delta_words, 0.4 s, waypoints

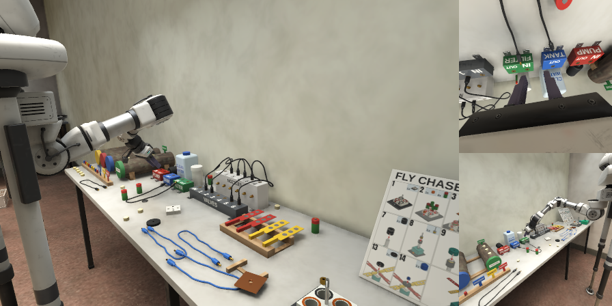R -378 361 1410, 42 79 46, -74 0 67, 34. Base. Camera 504, -1 22 98, 100 4 0

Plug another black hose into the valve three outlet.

R left 29 down 64 away 41 tipaway 3 ccw 9 tipright 3 B500500500
